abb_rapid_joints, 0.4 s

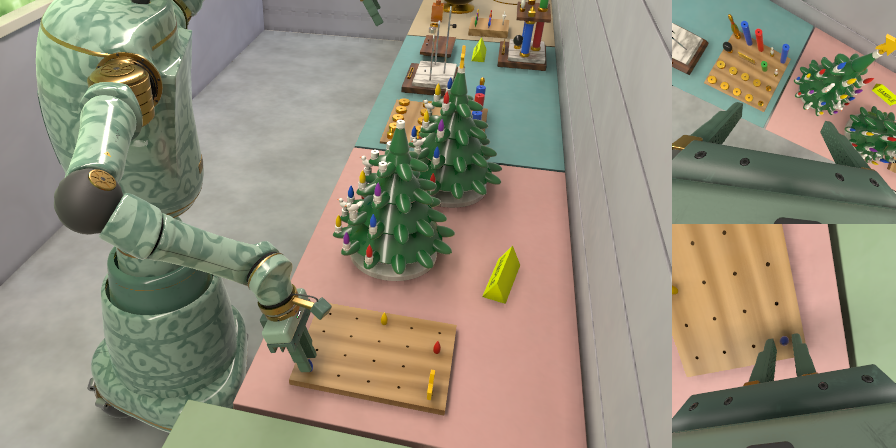R joints 98 91 -125 104 77 -47 56, 391 -536 44, 30 -9 -95, -31 -95 -1, 23. L joints 133 50 -108 95 118 -87 67, 599 278 404, 50 -4 -87, -6 -100 1, 110. Torso joints 289. Base. Camera 399 -1304 901, 5 81 -59, 100 -6 -1
T_ROB_R: MoveAbsJ [97.6,91.1,-124.5,103.9,77.2,-46.9,56.4], vmax, fine, tool0;
T_ROB_R: g_MoveTo 23.2;
T_ROB_L: MoveAbsJ [132.6,49.8,-107.9,95.4,117.7,-86.8,67.2], vmax, fine, tool0;
T_ROB_L: g_MoveTo 110.0;
Set_torso [289.2];
Set_base [0.0,0.0,0.0];

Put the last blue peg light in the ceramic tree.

T_ROB_R: MoveAbsJ [96.2,89.6,-125.4,102.7,75.5,-44.3,57.3], vmax, fine, tool0;
